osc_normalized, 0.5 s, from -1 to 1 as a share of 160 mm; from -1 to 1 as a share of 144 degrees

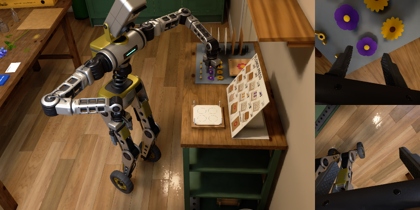R 300 -340 125, 0 0 -100, 0 -100 0, 110. L 388 419 60, 0 0 -100, 96 -28 0, 53. Base. Camera 1127 -1038 1253, -48 57 -67, 81 58 -8

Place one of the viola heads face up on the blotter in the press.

[0.000, 0.000, 0.000, 0.000, 0.000, 0.000, -1.00, -0.011, 0.006, -0.167, 0.000, 0.000, 0.000, 0.05, 0.000, 0.000, 0.000]
